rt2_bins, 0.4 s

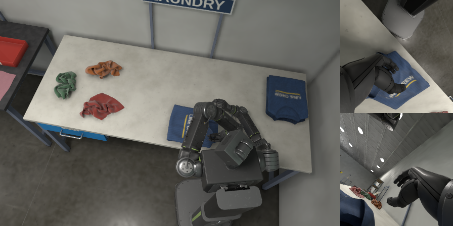R 542 -57 923, 26 92 -31, 8 30 95, 39, tips 12 13 104, 18 65 105, 3 65 105, -10 66 103, -23 68 92. L 325 4 922, 26 92 -31, 8 30 95, 39, tips 12 -14 105, 18 -65 105, 4 -65 105, -10 -66 102, -23 -67 92. Base. Camera -256 345 2467, 45 -6 -89, -9 -100 2

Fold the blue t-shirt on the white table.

0 118 93 133 98 136 127 100 129 125 128 128 131 128 128 131 128 128 131 128 128 131 128 118 93 133 99 136 127 99 128 131 128 128 124 128 128 124 128 128 125 128 128 124 128 128 128 128
